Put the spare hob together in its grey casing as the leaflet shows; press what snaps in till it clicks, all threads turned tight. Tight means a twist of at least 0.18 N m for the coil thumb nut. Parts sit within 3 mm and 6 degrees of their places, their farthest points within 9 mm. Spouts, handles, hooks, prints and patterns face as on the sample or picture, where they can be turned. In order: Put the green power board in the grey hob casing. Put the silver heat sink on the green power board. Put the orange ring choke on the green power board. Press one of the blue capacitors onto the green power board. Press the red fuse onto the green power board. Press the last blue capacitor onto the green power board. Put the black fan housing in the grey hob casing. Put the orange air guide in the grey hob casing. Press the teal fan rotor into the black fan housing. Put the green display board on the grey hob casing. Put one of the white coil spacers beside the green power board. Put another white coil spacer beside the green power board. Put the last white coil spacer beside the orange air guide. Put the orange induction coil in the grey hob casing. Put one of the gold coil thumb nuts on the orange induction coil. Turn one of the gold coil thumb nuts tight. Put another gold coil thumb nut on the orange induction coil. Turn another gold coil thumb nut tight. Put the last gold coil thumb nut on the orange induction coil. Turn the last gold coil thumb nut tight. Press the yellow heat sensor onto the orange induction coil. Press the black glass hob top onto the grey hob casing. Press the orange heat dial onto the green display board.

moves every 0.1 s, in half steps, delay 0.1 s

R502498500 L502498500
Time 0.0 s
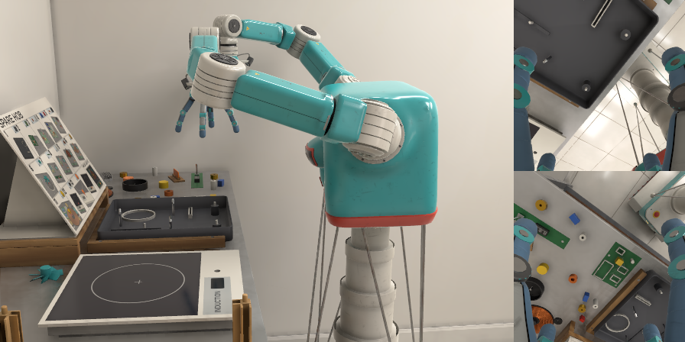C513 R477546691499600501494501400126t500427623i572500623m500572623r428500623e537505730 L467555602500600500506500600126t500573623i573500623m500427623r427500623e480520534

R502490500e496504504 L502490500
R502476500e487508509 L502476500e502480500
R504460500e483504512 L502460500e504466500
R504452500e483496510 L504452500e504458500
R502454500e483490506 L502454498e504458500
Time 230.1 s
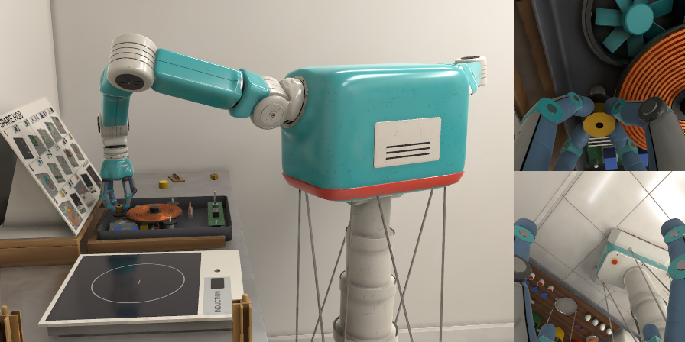C513 R597590717499600500508500400126t500427623i572500623m500572623r428500623e669528705 L410605599501600497577501564020t500515623i516500623m500481622r482500622e435512546

L500498500503604501500t499486493i481497490m495528483r526497484
L500498500500606500500t499486492i481496489m495527483r526497483
L500498500500608500500t499485492i481496490m495527483r526497484
L500498500502606499500t499485492i481496490m495527483r526497484
L500498500502606499500t499485492i481496490m495527483r526497484
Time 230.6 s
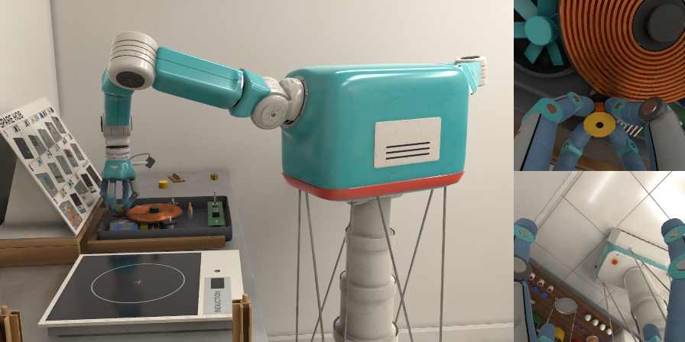C513 R597590717499600500508500400126t500427623i572500623m500572623r428500623e669528705 L410605598498600497596501473020t500516623i516500623m500482622r482500622e436511546

L500498500503600501500t499485492i481496489m495527483r526497483
L500498500501562502500t499485492i481496489m495527483r526497483
L501498502500522500500t499485492i481496489m495526483r526497483
L501498502500504500500t499485492i481496490m495526484r526497484
Lt499485492i481496490m495526484r526497484
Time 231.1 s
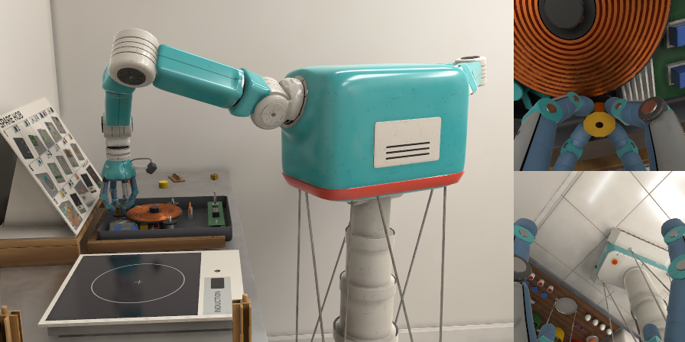C513 R597590717499600500508500400126t500427623i572500623m500572623r428500623e669528705 L410605598497600499559501419020t500516623i516500623m500482622r482500622e437510545

Lt499489495i486497493m498520489r520498489
L501498502500498500500t500496498i495499498m498507497r507499497
L501498502500494500500t500501500i501500500m500499500r499500500
L501498502500490500500t500502500i502500500m500498500r498500500
L500498500500484500500t500503500i503500500m500497500r498500500
L500498500500468500500t500504500i504500500m500496500r497500500
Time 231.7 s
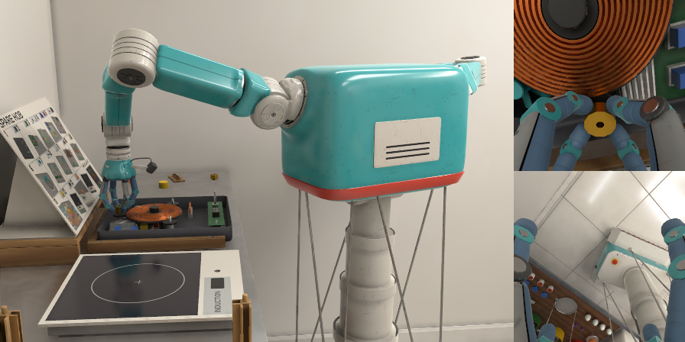C513 R597590717499600500508500400126t500427623i572500623m500572623r428500623e669528705 L410605598497600499561501421025t500518623i517500623m500480623r479500623e437510545

L500498500500448500500t500507500i507500500m500494500r494500500
L499498498500422500500m500497500
L499498498500400500500r498500500
L499498498498390501500m500499500
L500496500498388501500i501500500
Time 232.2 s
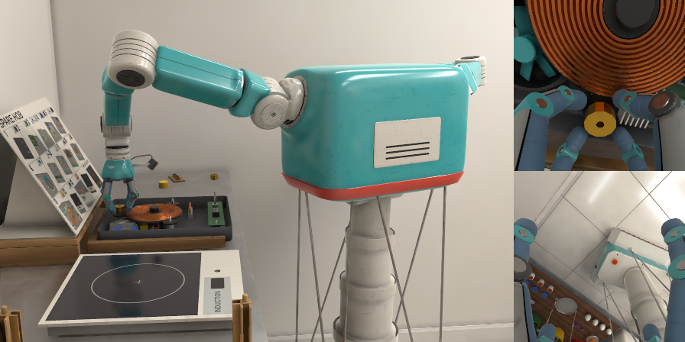C513 R597590717499600500508500400126t500427623i572500623m500572623r428500623e669528705 L410605599498600498594501466037t500525623i524500623m500475623r474500623e436511546

L500496500498388501500i501500500
L501498497498388501500
L501498497500388500500
L499498498500388500500
L500496500498388501500
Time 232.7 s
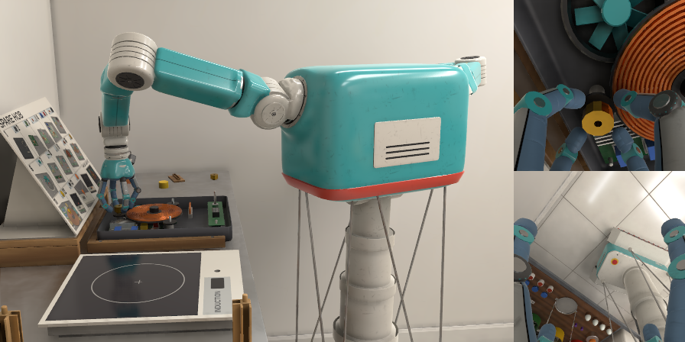C513 R597590717499600500508500400126t500427623i572500623m500572623r428500623e669528705 L410605598501600497577501564038t500526623i526500623m500474623r474500623e436512546

L500498500498388501500
L500498500498388501500
L499498498498388501500
L499496498498388501500
L501496497500390500500
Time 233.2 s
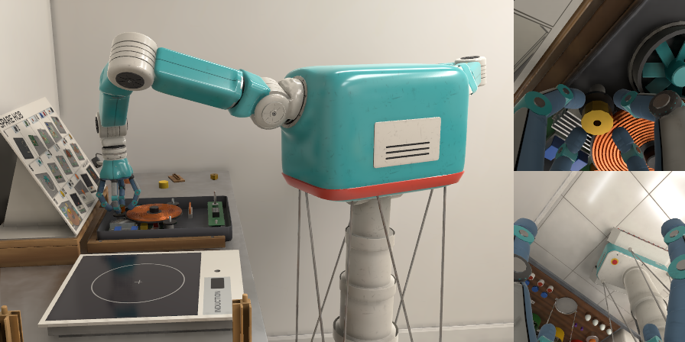C513 R597590717499600500508500400126t500427623i572500623m500572623r428500623e669528705 L410605599503600499484502599038t500526623i526500623m500474623r474500623e436512546

L501498497500390500500
L499498498498388501500
L500498500498388501500
L500498500498390501500
L502496499498388501500
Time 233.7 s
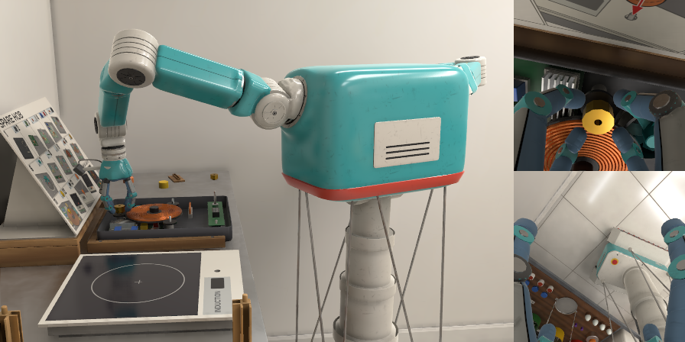C513 R597590717499600500508500400126t500427623i572500623m500572623r428500623e669528705 L410605599502600502407502537038t500526623i526500623m500474623r474500623e437510545

L502496499498386501500
L502498499500388500500
L499498498500388500500
L499498498498388501500
L500498500498388501500
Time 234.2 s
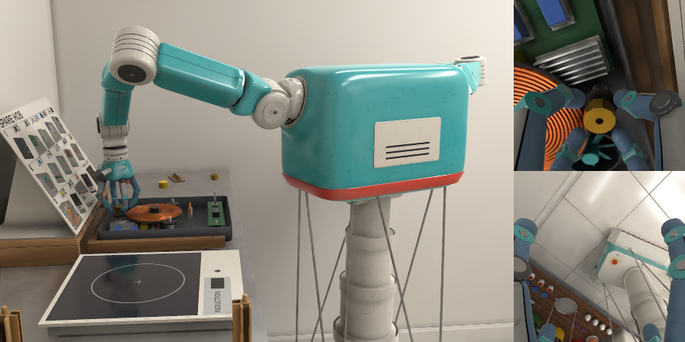C513 R597590717499600500508500400126t500427623i572500623m500572623r428500623e669528705 L410605599500600503421502439038t500526623i526500623m500474623r474500623e437509545

L500498500500388500500
L499496498500396500500
L501496497500434500500
hold
L500498500500496500500
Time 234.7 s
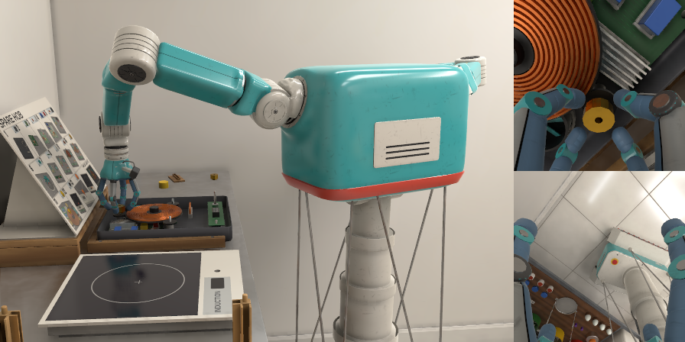C513 R597590717499600500508500400126t500427623i572500623m500572623r428500623e669528705 L409604598497600502498502400038t500526623i526500623m500474623r474500623e437509545

L500498500
hold
Lt500495500i496500500m500503500r503500500
L502498499500502500500i495500500m500504500r504500500
L502498499500504500500t500494499r504500500
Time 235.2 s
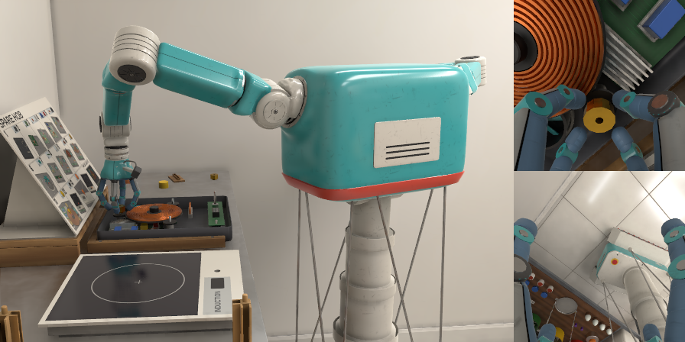C513 R597590717499600500508500400126t500427623i572500623m500572623r428500623e669528705 L409604599497600501500501400034t500523623i524500623m500475623r475500623e437509546

L500498500500506500500t500494500i495500500m500504500r504500500
L499498498500510500500t500495500i495500500m500504500r504500500
L500496500500516500500t500501500i495500500m500504500r504500500
L500496500500524500500i500500499m500504500r504500500
L500498500502540499500i500500499m500504500r504500500
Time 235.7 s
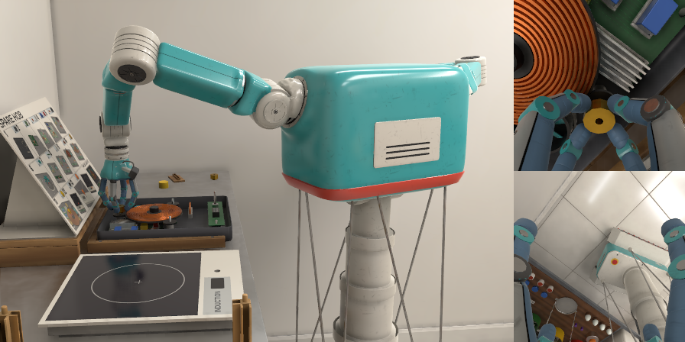C513 R597590717499600500508500400126t500427623i572500623m500572623r428500623e669528705 L410604598497600501490501401025t500520624i519500624m500481623r481500623e437509545

L499498498502560499500m500504500r505500500
L501498497500582500500m500504500r499500500
L501498497500600500500t500493497i490500496m500508496r509500496
L501498497502608499500t500486494i481500491m500518490r519500490
L499498498502608499500t500482490i474500485m500525484r526500484
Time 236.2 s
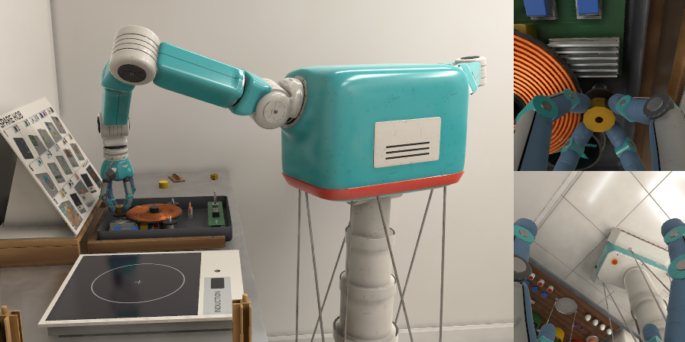C513 R597590717499600500508500400126t500427623i572500623m500572623r428500623e669528705 L410604599499600503428502430022t500519623i519500623m500483623r483500623e437509545

L499498498501610502500t500483491
L499498498501612502500r524500485
L499496498502612499500
L497496499502610499500
L497498499503610501500
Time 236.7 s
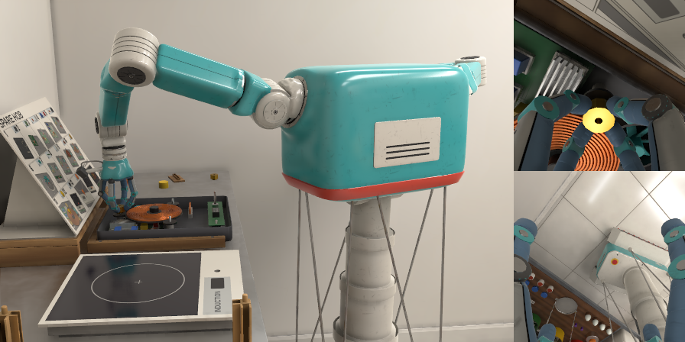C513 R597590717499600500508500400126t500427623i572500623m500572623r428500623e669528705 L410605599503600502403502525020t500518622i518500622m500484623r484500623e437510546

L497496499503610501500
L497496499503610501500
L496496500503610501500
L496496502501610502500
L496496502501610502500
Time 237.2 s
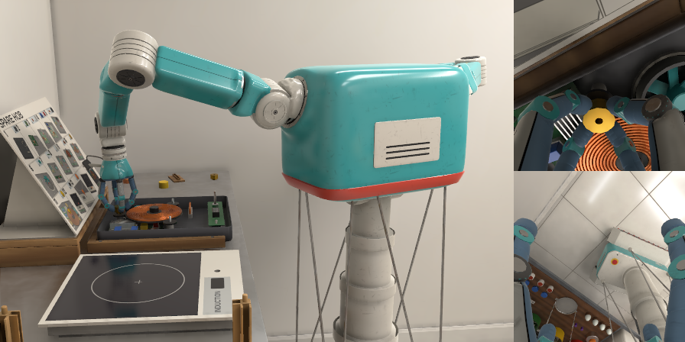C513 R597590717499600500508500400126t500427623i572500623m500572623r428500623e669528705 L410605598503600499469502595020t500518622i518500622m500484623r484500623e436511546

L496496502502610499500
L497496504502610499500
L497496504503610501500
L497496504503610501500i476499486r524499485
L499496503502610499500i476499486r524499485
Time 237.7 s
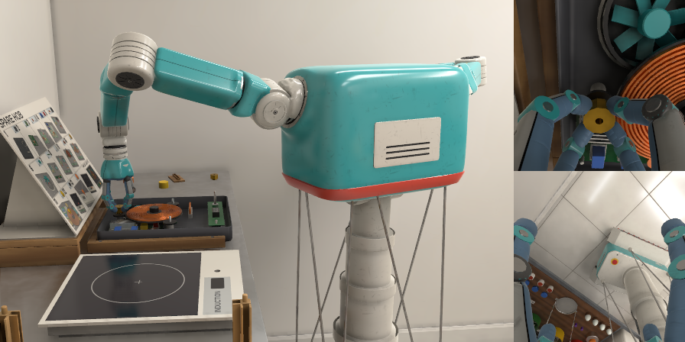C513 R597590717499600500508500400126t500427623i572500623m500572623r428500623e669528705 L410605598501600496565502576020t500518622i518500622m500484623r484500623e436512546

L499496503502610499500i476499486r524499485
L499496503502612499500i476499486r524499485
L500496504502612499500i476498486r524498485
L502496504502610499500i476498486r524498485
L501496502504610498500i476498486r524498485
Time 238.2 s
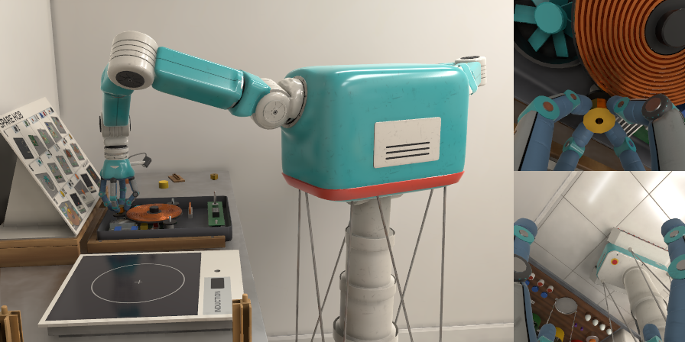C513 R597590717499600500508500400126t500427623i572500623m500572623r428500623e669528705 L409605598498600497599501485020t500518622i518500622m500484622r484500623e436511546

L501496502504610498500i476498486r524498485
L501496502503602501500i476498486r524498485
L501496502501566502500i476498486r524498485
L503496501500524500500i476498486r524498485
Li476498486r524498485
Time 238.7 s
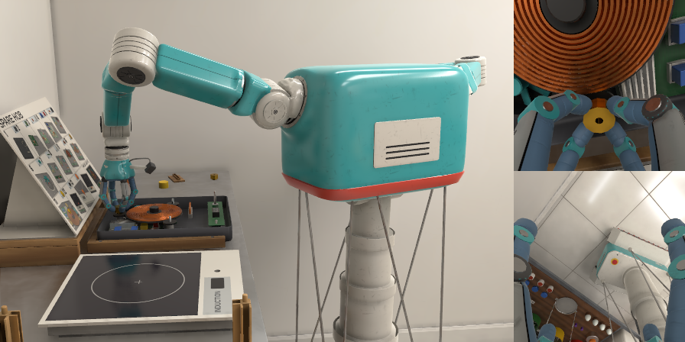C513 R597590717499600500508500400126t500427623i572500623m500572623r428500623e669528705 L409605598497600499559502419020t500518622i518500622m500484622r484500623e437510546

Li476498486r524498484
Lt500488494i481498490m500518490r519498489
L501496502500498500500t500496498i493499497m500507497r507499497
L501496502500496500500t500501500i501500500m500499500r499500500
L503498501500492500500t500502500i502500500m500498500r498500500
L503498501500484500500t500503500i503500500m500497500r497500500
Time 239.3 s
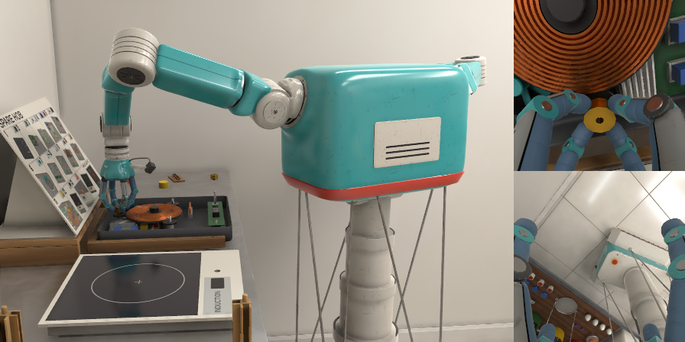C513 R597590717499600500508500400126t500427623i572500623m500572623r428500623e669528705 L409605598497600499560501420024t500520623i519500623m500483623r482500623e437510546

L502498499500468500500t500503500i504500500m500496500r497500500
L499498498500448500500t500505500i505500500m500493500r493500499
L499498498500422500500t500503500
L499498498498400501500r496500500
L501498497498390501500
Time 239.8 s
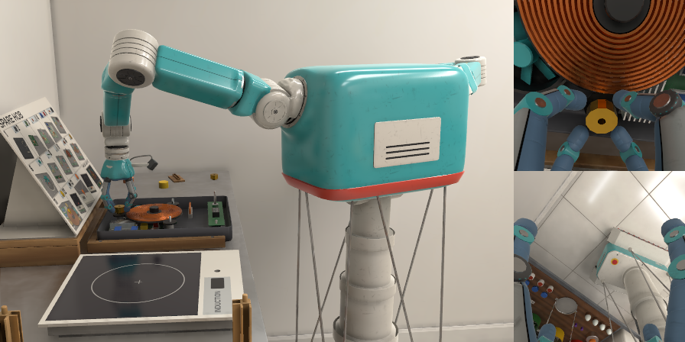C513 R597590717499600500508500400126t500427623i572500623m500572623r428500623e669528705 L409605599497600498591502458035t500525623i524500622m500476623r475500622e436510546

L499498498500388500500i501500501
L500496500500388500500
L500496500498388501500m500499500
L502498499498388501500
L501498497500386500500
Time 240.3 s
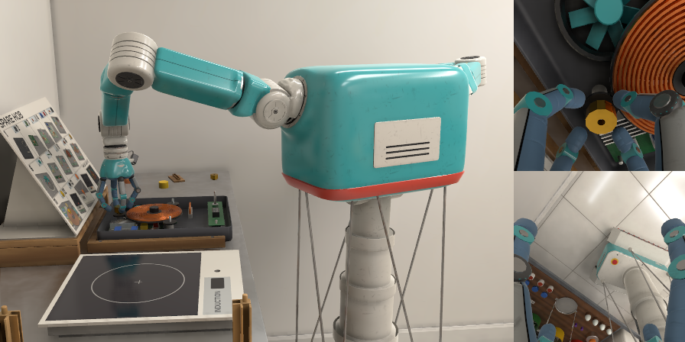C513 R597590717499600500508500400126t500427623i572500623m500572623r428500623e669528705 L409605599500600497583502556037t500525623i526500623m500475623r474500623e436512546

L501498497500388500500
L499498498498390501500
L500498500498388501500
L500498500500386500500
L501498497500388500500
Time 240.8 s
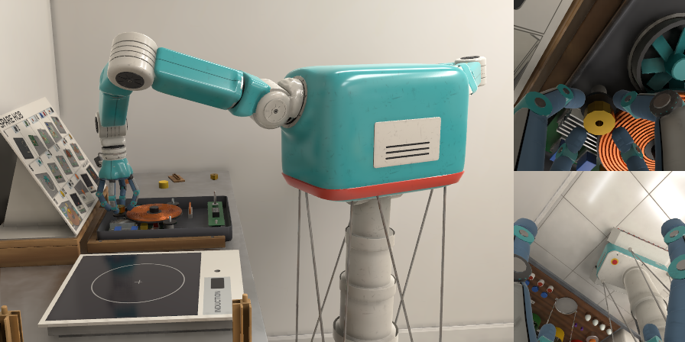C513 R597590717499600500508500400126t500427623i572500623m500572623r428500623e669528705 L409605599503600499494502600037t500525623i526500623m500474623r474500623e436512546

L501498497498388501500
L502498499498388501500
L500496500500388500500
L501496497500388500500
L501498497498388501500
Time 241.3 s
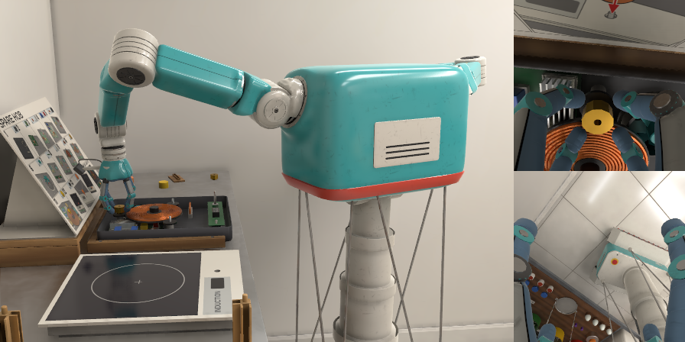C513 R597590717499600500508500400126t500427623i572500623m500572623r428500623e669528705 L409605599502600502411501546037t500525623i526500623m500474623r474500623e436510546

L500498500497388499500
L500498500500388500500
L502498499500386500500
L502496499498386501500
L500496500498388501500
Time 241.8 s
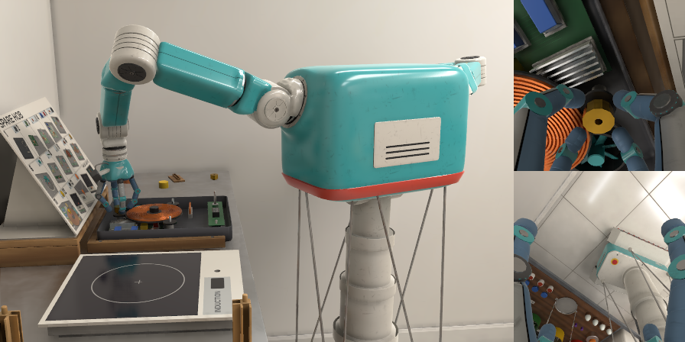C513 R597590717499600500508500400126t500427623i572500623m500572623r428500623e669528705 L410605599500600503415502447037t500525623i526500623m500474623r474500623e437508546

L499498498498388501500
L499498498500386500500
L502498499500394500500
L502498499500434500500
L502498499500476500500
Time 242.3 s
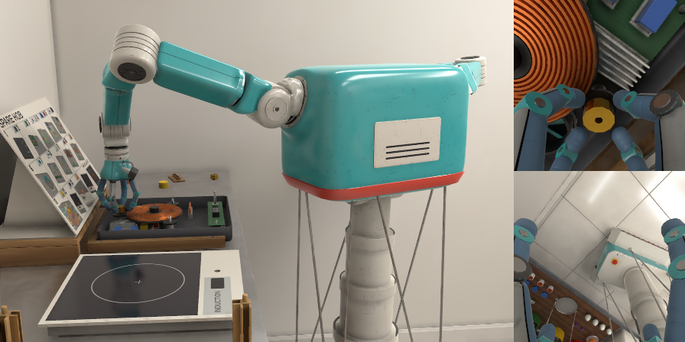C513 R597590717499600500508500400126t500427623i572500623m500572623r428500623e669528705 L409605599497600502497501400037t500525623i526500623m500474623r474500623e437508546

hold
hold
L500498500500502500500t500497500i495500499m500503500r504500500
L500498500500504500500t500496500m500504500r505500500
L500498500500506500500i495500500m500504500
L501498497500510500500t500496500i496500500m500504500r505500500
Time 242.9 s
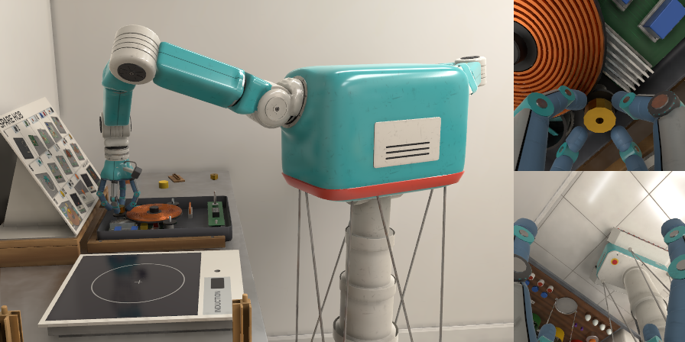C513 R597590717499600500508500400126t500427623i572500623m500572623r428500623e669528705 L409605599497600501500501400033t500523623i523500623m500476623r477500623e437508546

L501498497500516500500t500496500i496500500m500504500r505500500
L501496497500524500500t500496500i495500500m500504500r505500500
L500496500502540499500t500501500i501500500m500504500r505500500
L500498500502560499500i501500500m500505500r500500499
L500498500500582500500m500505500r500500499
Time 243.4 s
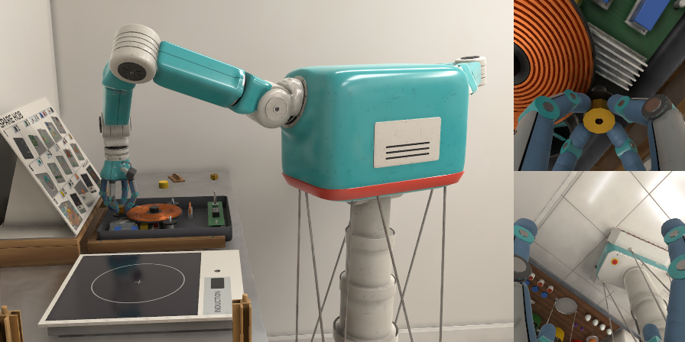C513 R597590717499600500508500400126t500427623i572500623m500572623r428500623e669528705 L410605599498600502479502402025t500519623i520500624m500481623r482500624e437508546

L500498500500598500500t500497499i494500498m500504498r506500498
L501498497502608499500t500491497i487500495m500510495r513500495
L498498496502610499500t500487494i480500490m500517490r519500491
L499498498501610502500t500488494i481500490m500518490r519500490
L499498498501612502500t500487493i479500488m500520488r521500488
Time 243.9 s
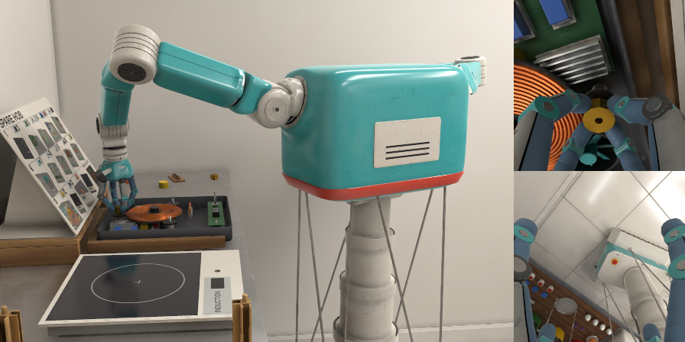C513 R597590717499600500508500400126t500427623i572500623m500572623r428500623e669528705 L410605599501600503411502454021t500518622i519500623m500483623r484500623e437509546

L499496498502612499500t500486493i476500487m500522486r523500486
L497496499502610499500t500484492i475500485m500524485r525500484
L497496499503610501500
L497496499501610502500t500485492
L497496499501612502500r525499484
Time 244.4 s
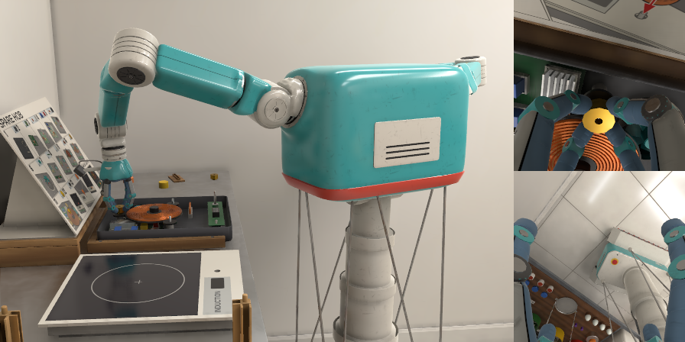C513 R597590717499600500508500400126t500427623i572500623m500572623r428500623e669528705 L410605599503600502414502551020t500517622i518500623m500484622r485500623e436510546

L496496500503610501500
L496496502502610499500
L496496502502610499500
L496496502503610501500
L497496504503610501500i476499486r526499484
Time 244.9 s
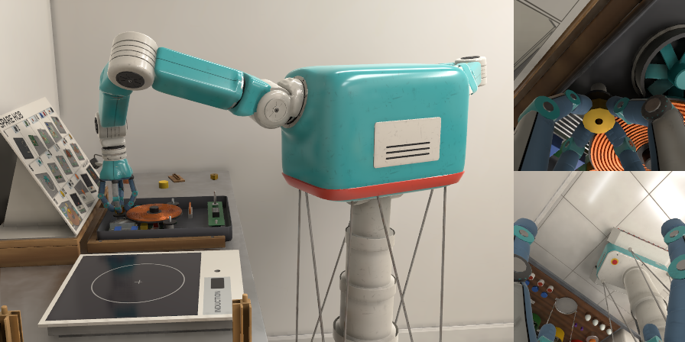C513 R597590717499600500508500400126t500427623i572500623m500572623r428500623e669528705 L410605598504600498499502600020t500517622i518500622m500484622r484500623e436512546

L497496504503612501500i476499486r526499483
L497496504503610501500i476499486r526499484
L499496503503610501500i476499486r526499483
L499496503502610499500i476498486r526498484
L500496504502610499500i476498486r526498483
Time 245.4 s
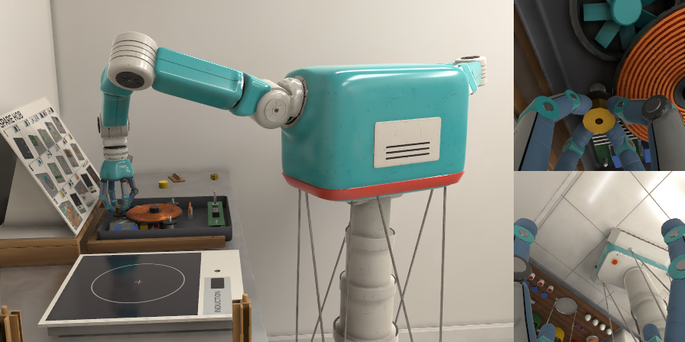C513 R597590717499600500508500400126t500427623i572500623m500572623r428500623e669528705 L410605598500600497585502553020t500518622i518500622m500484622r485500623e436511546

L500496504503610501500i476498486m500523486r526498483
L502496504503610501500i476498486r526498483
L502496504502612499500t500484491i476498486r526498483
L501496502502610499500i476498486r526498483
L501496502502604499500i476498486r526498483
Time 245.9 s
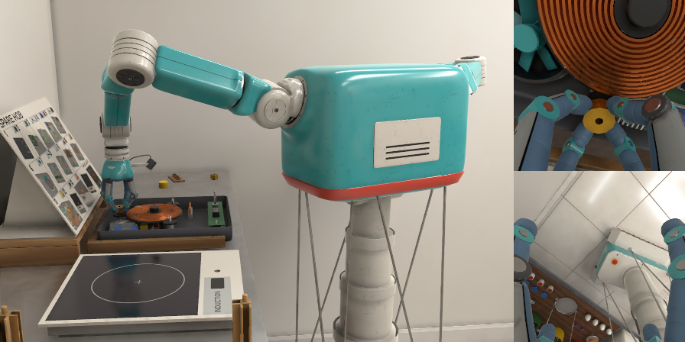C513 R597590717499600500508500400126t500427623i572500623m500572623r428500623e669528705 L409605598498600498590501457020t500518622i518500622m500484622r485500623e436510546

L501496502502566499500i476498486r526498483
L503496501500524500500t500489495i483498492m499516492r519498489
Lt500488494i480498490m499518490r522498487
Lt500486492i478497488m499521488r524498485
Lt500488494i482498491m499517491r519498489
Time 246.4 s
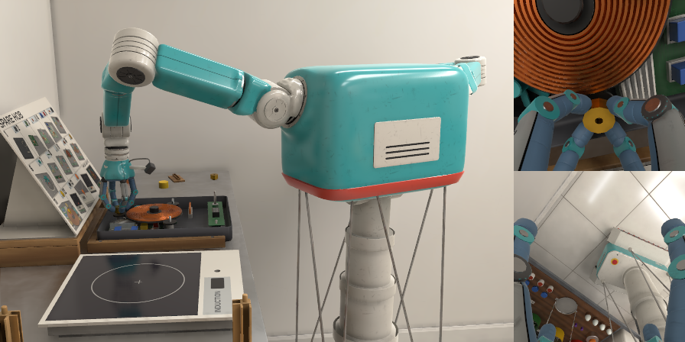C513 R597590717499600500508500400126t500427623i572500623m500572623r428500623e669528705 L409605598497600499558501419020t500518622i518500623m500484622r485500623e437510546

L503496501502498499500t500496498i493499497m500506497r507499497
L503496501502496499500t500501500i501500500m500499500r499500500
L503496501500492500500t500502500i502500500m500498500r498500500
L503498501500484500500t500503500i503500500m500497500r497500500
L500498500500468500500t500504500i504500500m500496500r497500500
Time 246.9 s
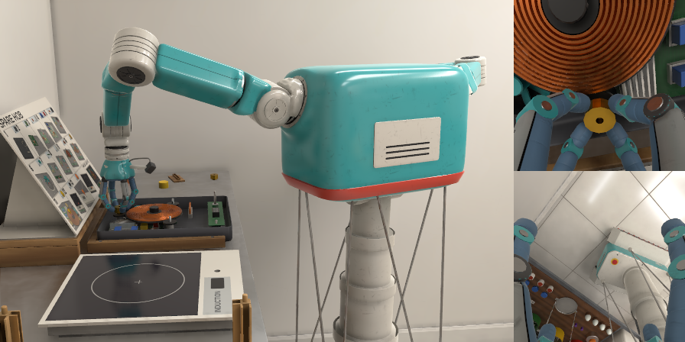C513 R597590717499600500508500400126t500427623i572500623m500572623r428500623e669528705 L409605599497600499562501421025t500520623i520500623m500482623r482500623e437510546

L500498500500448500500t500505500i505500500m500494500r493500500
L500498500498422501500t500503500m500494500r493500500
L499498498498402501500t500502500r495500500
L501498497498392501500r498500500
L501498497500388500500
